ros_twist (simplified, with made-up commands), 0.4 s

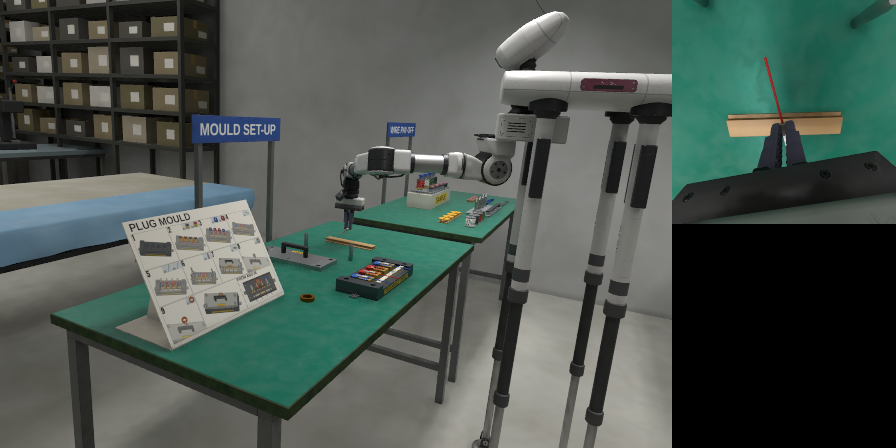R 761 -182 84, 1 0 -100, 100 -3 1, 7. Base. Camera 268 1665 523, 28 -94 -22, -95 -29 6

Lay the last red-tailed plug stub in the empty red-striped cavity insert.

twist: {linear: {x: -0.104, y: 0.172, z: 0.023}, angular: {x: 0.00, y: 0.01, z: 0.68}}
gripper: {position: 0.000}
cmd_vel: {linear: {x: 0.000, y: 0.000}, angular: {z: 0.000}}
